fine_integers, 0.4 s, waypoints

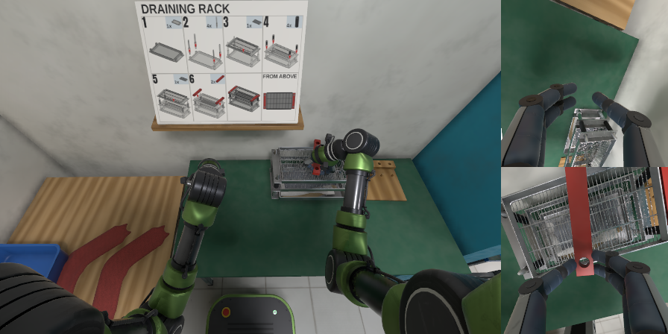R 582 -253 1023, 23 -4 -97, -19 -98 0, 21, tips 0 -19 145, 12 19 146, -12 18 146. L 487 121 1064, 26 4 -96, 95 16 26, 22, tips 0 20 145, 12 -19 146, -12 -19 146. Base. Head 0 55. Camera 106 -1 1716, 57 0 -82, 0 -100 0
58168,-25283,102257,30844,-3022,3659,2068,0,-1931,14509,1152,1854,14561,-1152,1839,14605,48730,12086,106374,19030,22589,3038,2222,0,2002,14497,1152,-1927,14621,-1151,-1932,14643,0,0,0,-13,9586

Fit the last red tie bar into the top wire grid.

58042,-17793,101703,31137,-1337,3968,532,0,-544,14051,1151,672,14160,-1152,619,14203,48732,12093,106374,19032,22587,3039,2227,0,2010,14493,1151,-1938,14616,-1151,-1944,14638,-8,-5,3,-11,9581
